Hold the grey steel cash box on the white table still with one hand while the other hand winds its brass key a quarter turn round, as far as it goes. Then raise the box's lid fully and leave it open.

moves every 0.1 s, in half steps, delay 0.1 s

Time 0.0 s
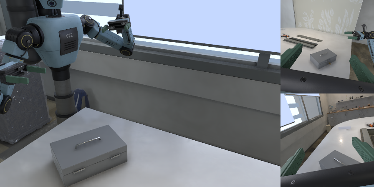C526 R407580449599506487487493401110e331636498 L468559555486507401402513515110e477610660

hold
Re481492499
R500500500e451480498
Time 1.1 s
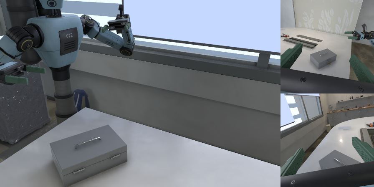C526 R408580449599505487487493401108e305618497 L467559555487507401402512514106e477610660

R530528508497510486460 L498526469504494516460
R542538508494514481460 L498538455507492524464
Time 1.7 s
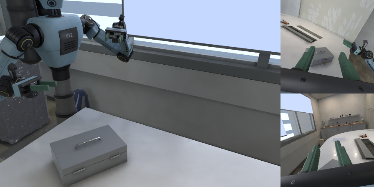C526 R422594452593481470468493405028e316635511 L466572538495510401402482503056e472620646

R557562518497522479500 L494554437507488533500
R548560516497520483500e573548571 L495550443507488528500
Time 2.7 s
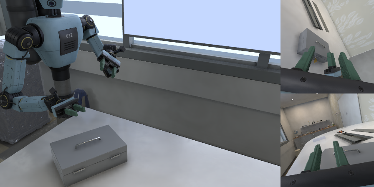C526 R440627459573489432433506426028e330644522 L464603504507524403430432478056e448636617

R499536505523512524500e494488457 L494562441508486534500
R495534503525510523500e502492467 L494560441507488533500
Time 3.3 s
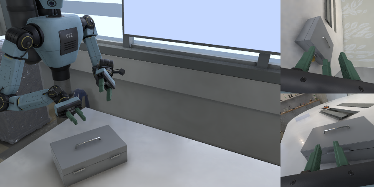C526 R437638460562527426423505437028e332642512 L462624486510535407465414464056e438634603

R490528506525510523500 L498558455507488533500e516478475
R490524506524508521500e522498478 L501554461506488531500e518478476
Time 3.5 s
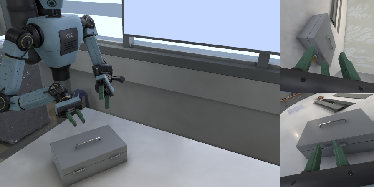C526 R436641461556538427420504440028e334642510 L462630480509538408478411460056e439632600

R490522506521506520500e521498476 L501550465507488528500e518476476
R490520503517506518500e522500485 L500542472508490526500e518478478
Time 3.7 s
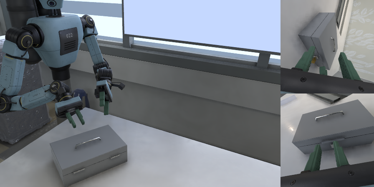C526 R435644461551548429418502442028e337642508 L462636476509542410490410458056e441629598

R493516504514506513500 L500532479505492520500e514480485
R495512503510504510500 L501524486502494515500e512486489
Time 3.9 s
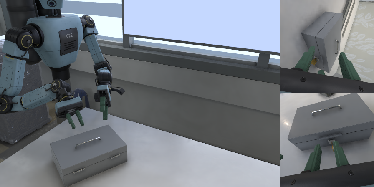C526 R434646462547555431417501444028e339642507 L462639474508544411499410456056e443627596

R497506502507504508500 L501516490501496511500e509490492
R497504499505502504500 L501510497e504496495
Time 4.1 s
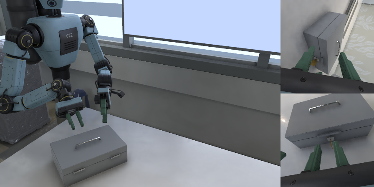C526 R434646462544558432416500446028e340642507 L462642473508545411503411455056e444626595

L500502500501500502500
hold
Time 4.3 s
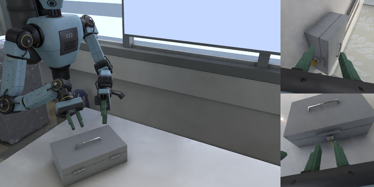C526 R434647462544559432416500446028e340642507 L462642473508545411504411455056e444626595

hold
hold
Le520490502
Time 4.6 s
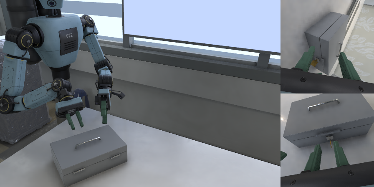C526 R434647462544559432416500446028e340642507 L462642473508545411504411455056e444626595

L499500498e541480507
Le548476507
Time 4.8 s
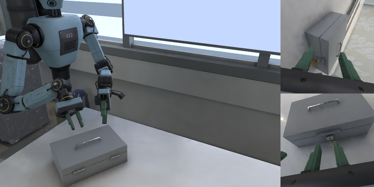C526 R434646462544559432416500446028e340642507 L462642472508545411504411455056e448624595

Le547472505
L498500501e544468505
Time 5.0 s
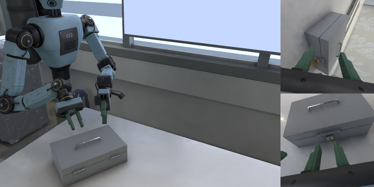C526 R434647462544559432416500446028e340642507 L462642472508545411504411455056e453621596

Le541466504
R500502500500500500492 L500502500e534466499
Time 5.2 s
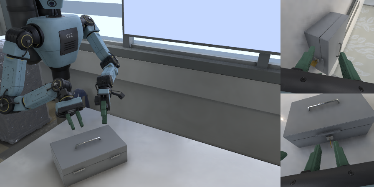C526 R434646462544559432416500446028e340642507 L462642472508545411504411455056e457617596

R498510497 L501508495
R499520494 L499514487
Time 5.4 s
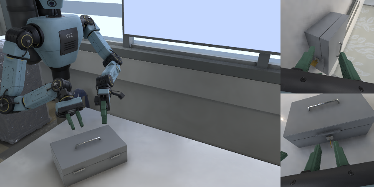C526 R434647462544559432416500446021e340642507 L463642472508545411504411455056e459615596

R500528488 L499520478
R503532485 L503524473
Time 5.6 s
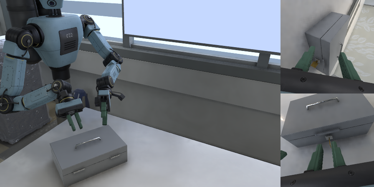C526 R434649461544559432416500446020e339642507 L462644470508545411504411455056e457614593

R505532481 L504526470
R509530479 L502526471
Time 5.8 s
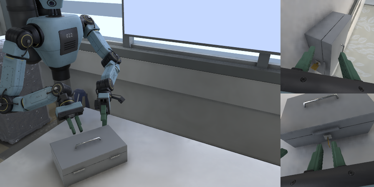C526 R434653459544559432416500446020e339642507 L463647467508545411504411455056e455613589

R510524481500502500500 L499524478
R510520485 L501520486500500500496
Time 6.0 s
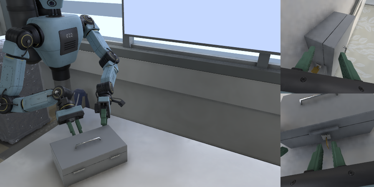C526 R435656456544559432416500446020e340642506 L463650464508545411504411455056e452611586

R508514491 L503516494
R505508493 L503518498503498501500
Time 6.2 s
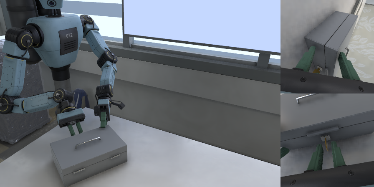C526 R436658455543559432416500446020e340642506 L463650463508544411504410456053e451610584

R503504494 L502518499
hold
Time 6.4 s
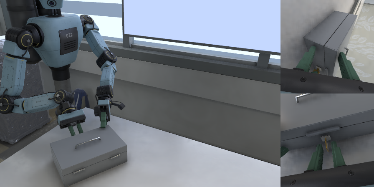C526 R436659455543559432416500446020e341642506 L463650463508543410504410457053e451610584

hold
hold
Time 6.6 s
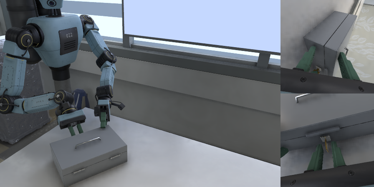C526 R436658455543559432416500446020e341642506 L463650463508543410504410457053e451610584

hold
hold
R502504496 L503518501
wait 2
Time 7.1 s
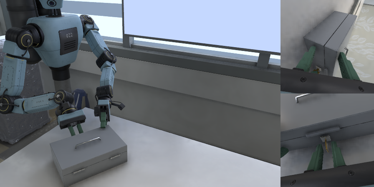C526 R436659454543559432416500446020e341642506 L463650463508543410504410457053e451610584

R502502496500500500497 L503518501507500500497
R502504496
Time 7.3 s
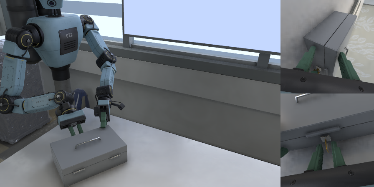C526 R436659454543559432416500446020e341642506 L463650463508543410504410457053e451610584

R501506495500500500497 L502520499
hold
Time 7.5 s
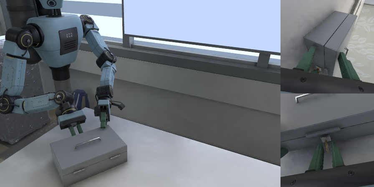C526 R437659454543558431416500446014e341642506 L463650463508543410504410457053e451610584

R501502497502502499497
R501502497510512485500
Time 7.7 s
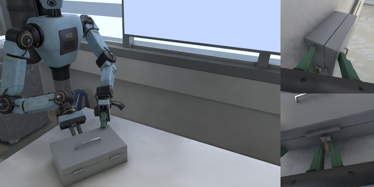C526 R437659454543558431416500447011e341642506 L463650463508543410504410457053e451610584

R501502497522526469497
R501502497532542452500e525528568
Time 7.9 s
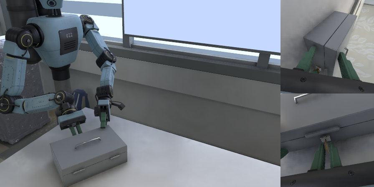C526 R436659454544558432413509452007e342643509 L463650462508543410504410457053e451610584

R501500497539554439497
R499502498545560433500
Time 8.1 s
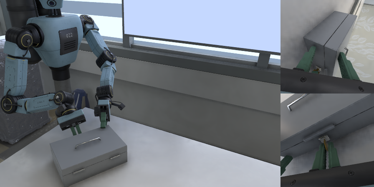C526 R437659454544559432410533470006e346647519 L463650462508543410504410457053e451610584

R498502497545562430500
R498502497546564432497e561508594
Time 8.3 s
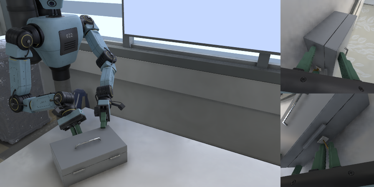C526 R437659454545558432419559497009e350648528 L463650462508543410504410457053e451610584

R496502498544560436497
R498502497536550447500
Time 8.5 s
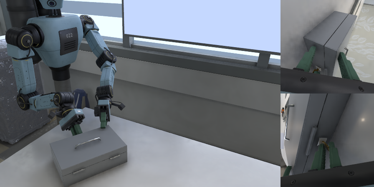C526 R437659455545558432439576524011e357649538 L463650462508543410504410457053e450610584

R500504496530540460500
R501504495523528471500e529496523
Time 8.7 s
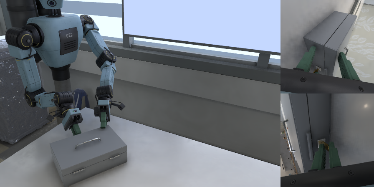C526 R436659455544558431460581542009e361648543 L463650462508543410504410457053e450610584

R503504494515518482500e507500500
R503504494508510491500
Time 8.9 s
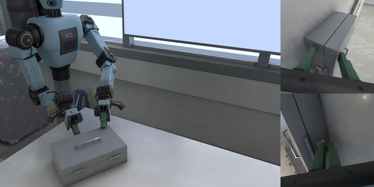C526 R436659455544558431473581551009e362648544 L463650462508543410504410457053e450610584

hold
hold
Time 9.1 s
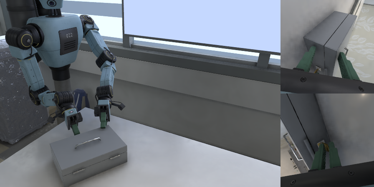C526 R436659455543558431476581553010e362648544 L463650462508543410504410457053e450610584

R498498497501500502516 L501520502504500500496
R491492500501498502534 L500518504506500499517
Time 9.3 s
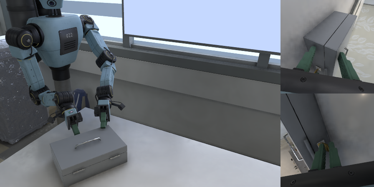C526 R436659455543558431476581554010e362648544 L463650462508543410504410457053e450610584

R481478504500494507500 L499512514
R475464505499490514533 L498494524503500501530
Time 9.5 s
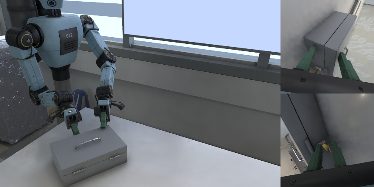C526 R434658455543559432475581554037e360648544 L463652463508545411504411455067e451611585

R479452496504492516500 L497470539e537522548
R490454478514496513518 L497460550501500502526
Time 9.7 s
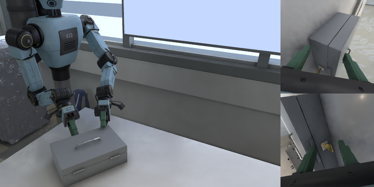C526 R431653456542561433468579552062e360648540 L463650466508545411504411455090e455614590

R510472457521498513500 L497452555
R525492447525498516500 L497448555
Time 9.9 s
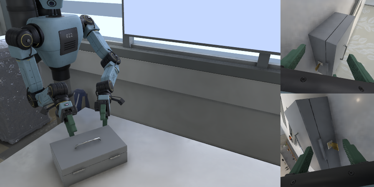C526 R431648452540567438464574557075e366648532 L462645472508545411505411455110e459616597

R527506450522500515500 L495448551
R524512461517500513500 L496450546
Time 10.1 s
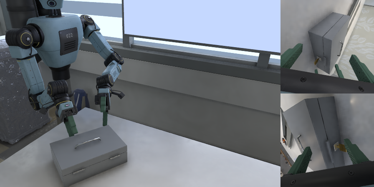C526 R434648446536575444460566563075e373646523 L462640478508546411505411455110e462618603

R520510470508500507500 L496458537e524496530
R515504478503500501500 L498466529e522492522
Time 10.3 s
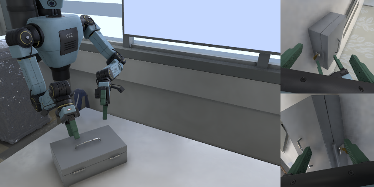C526 R436649442532580449457561567075e376644518 L461634483508545411505411455110e465618606

R510502485 L499474522
R507500492 L499482514
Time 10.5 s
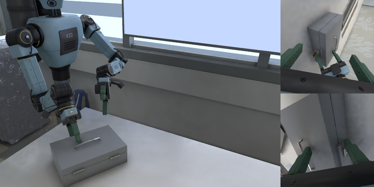C526 R438650440532580449457560567075e377643517 L461631486508545411505411455110e466617608

L500490507
R502500496
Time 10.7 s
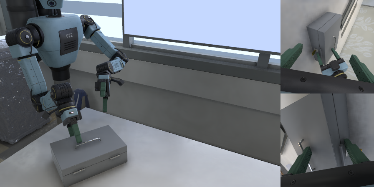C526 R438650440532580449457560568076e378643517 L461629487508545411505411455110e467617609

hold
hold
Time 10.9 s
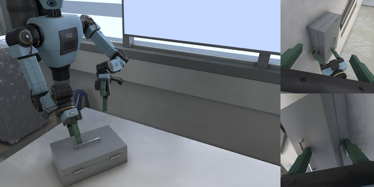C526 R438650440532580449457560568076e378643517 L461629487508545411505411455110e467617609

R501486497
R501472497
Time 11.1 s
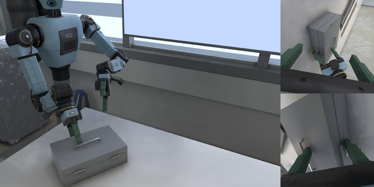C526 R438650440532580450457560568076e378643516 L461629487508545411505411455110e467617609

R502458496
R505448493
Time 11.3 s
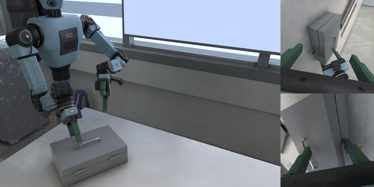C526 R438646439532580450457560568076e379642515 L461629487508545411505411455110e467617609

R508436486e534478471
R514428480
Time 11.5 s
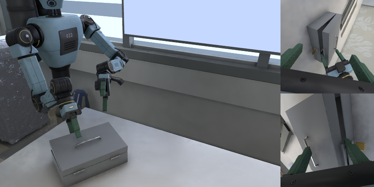C526 R439640439532580449457560568076e383640512 L461629487508545411505411455110e467617609

R519422473
R523420464500500500477
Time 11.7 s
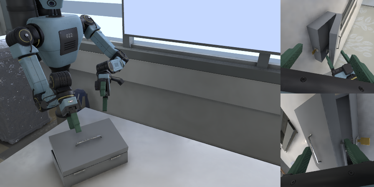C526 R440632437532580449457560568076e387636507 L461629487508545411505411455110e467617609

R530426455
R535436448498500501467
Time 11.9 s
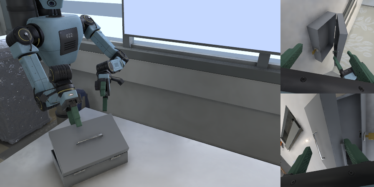C526 R443624432532580450457560568060e392630500 L461629487508545411505411455110e467617609

R540454438500500500500
R545472430503500501485
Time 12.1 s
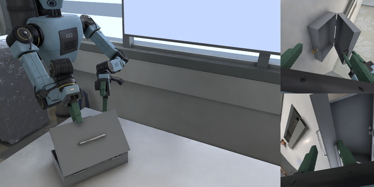C526 R446617426532580449457560568035e396624495 L461629487508545411505411455110e467617609

R547484429505500504500
R545494430508500507500
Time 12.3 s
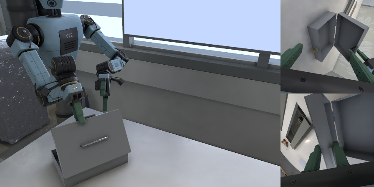C526 R451614419531581451456558569027e400616489 L461629487508545411505411455110e467617609

R542504437510500506500
R539510443510498506494
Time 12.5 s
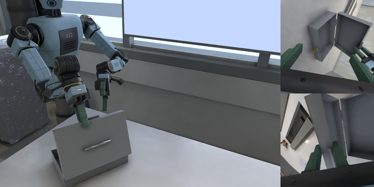C526 R456613411529584454455555571026e403607484 L461629487508545411505411455110e467617609

R534512451507500505500
R529516458506500506500
